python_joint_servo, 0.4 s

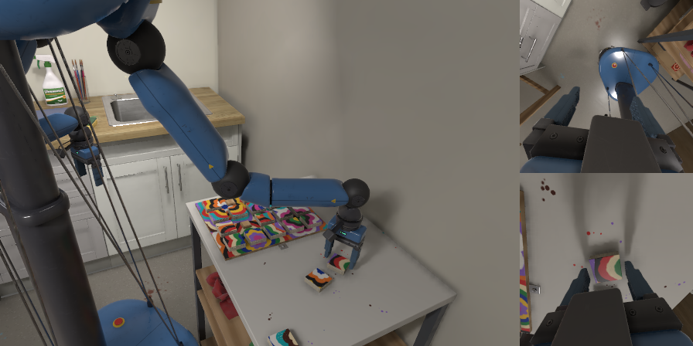R joints 56 26 66 0 -93 -56, 364 -642 883, 0 0 -100, -1 -100 0, 66. L joints 7 -49 143 0 -94 -7, 147 224 934, 0 0 -100, 0 -100 0, 94. Torso joints 774. Base. Camera -391 -838 1571, 73 47 -49, 56 -83 5
right.servo_j([0.983, 0.459, 1.154, 0.000, -1.615, -0.972])
right.gripper.move(0.066)
left.servo_j([0.121, -0.863, 2.497, 0.000, -1.634, -0.121])
left.gripper.move(0.094)
torso.move(0.774)
base.move(0.000, 0.000, 0.000)

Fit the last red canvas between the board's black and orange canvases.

right.servo_j([0.983, 0.463, 1.098, 0.003, -1.560, -0.972])
right.gripper.move(0.026)
left.servo_j([0.124, -0.863, 2.497, 0.000, -1.634, -0.124])
